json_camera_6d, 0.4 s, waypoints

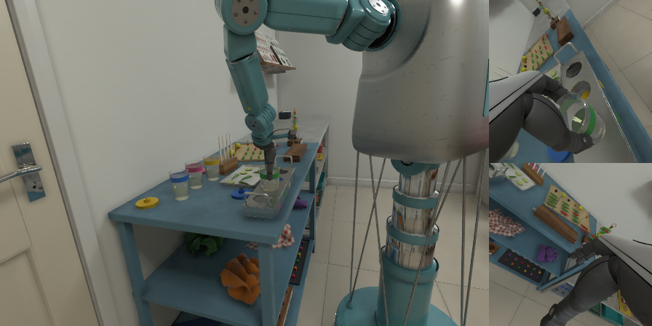R 658 -270 1207, 7 96 28, -86 -9 51, 96, tips 15 -12 123, 21 106 124, 4 106 125. L 85 31 875, 7 96 28, -12 29 -95, 59, tips 16 -11 125, 21 -85 126, 4 -85 125. Base. Camera 378, -7 -96 -28
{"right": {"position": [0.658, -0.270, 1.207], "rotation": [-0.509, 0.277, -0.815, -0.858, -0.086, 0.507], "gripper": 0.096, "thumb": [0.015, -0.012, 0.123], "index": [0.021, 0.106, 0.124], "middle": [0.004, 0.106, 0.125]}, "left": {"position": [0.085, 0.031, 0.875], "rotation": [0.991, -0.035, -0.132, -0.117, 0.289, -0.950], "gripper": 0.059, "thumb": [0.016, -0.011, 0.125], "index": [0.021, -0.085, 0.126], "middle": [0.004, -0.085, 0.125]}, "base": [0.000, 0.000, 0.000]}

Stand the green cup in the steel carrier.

{"right": {"position": [0.658, -0.271, 1.207], "rotation": [-0.509, 0.277, -0.815, -0.858, -0.086, 0.507], "gripper": 0.096, "thumb": [0.015, -0.012, 0.123], "index": [0.021, 0.106, 0.124], "middle": [0.004, 0.106, 0.125]}, "left": {"position": [0.086, 0.030, 0.875], "rotation": [0.991, -0.037, -0.126, -0.111, 0.288, -0.951], "gripper": 0.062, "thumb": [0.016, -0.010, 0.125], "index": [0.021, -0.087, 0.126], "middle": [0.004, -0.087, 0.125]}, "base": [0.000, 0.000, 0.000]}
